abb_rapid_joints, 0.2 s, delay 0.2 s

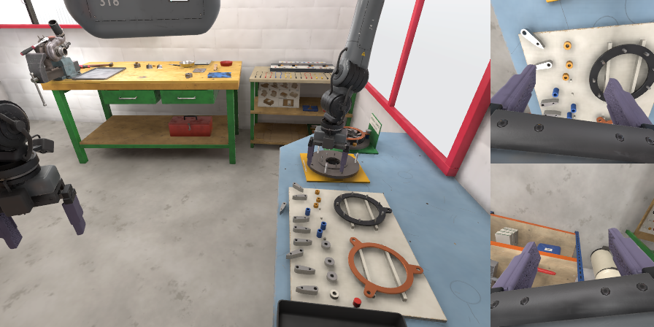R joints 65 56 -95 126 -76 -26 157, 308 -243 259, 0 0 -100, 0 100 0, 94. L joints 8 93 -84 116 -14 -22 56, 106 477 148, 0 0 -100, 64 77 0, 94. Torso joints 618. Base. Camera 753 -5 613, -82 25 -52, 30 95 -1
T_ROB_R: MoveAbsJ [64.6,56.1,-94.8,125.6,-76.4,-26.3,156.9], vmax, fine, tool0;
T_ROB_R: g_MoveTo 94.0;
T_ROB_L: MoveAbsJ [7.8,93.4,-84.2,116.1,-14.3,-21.9,55.8], vmax, fine, tool0;
T_ROB_L: g_MoveTo 94.0;
Set_torso [617.7];
Set_base [0.0,0.0,0.0];

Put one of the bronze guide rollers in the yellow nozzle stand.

T_ROB_L: MoveAbsJ [6.1,89.3,-85.6,111.9,-11.6,-22.2,54.8], vmax, fine, tool0;
T_ROB_L: g_MoveTo 51.8;
Set_base [-0.1,0.1,0.0];
